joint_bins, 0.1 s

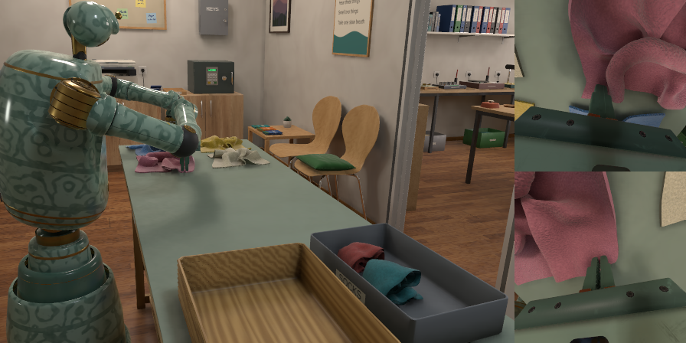R joints 77 -11 -77 79 100 -116 43, 427 150 17, 1 12 -99, 98 -19 -2, 4. L joints 81 76 -81 117 111 -95 -23, 426 360 16, 1 -5 -100, -100 4 -1, 0. Torso joints 246. Base. Camera 148 -1454 469, 32 91 -28, 95 -32 2

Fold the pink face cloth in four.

128 128 128 128 128 128 128 0 128 128 128 128 128 128 128 0 128 128 128 128
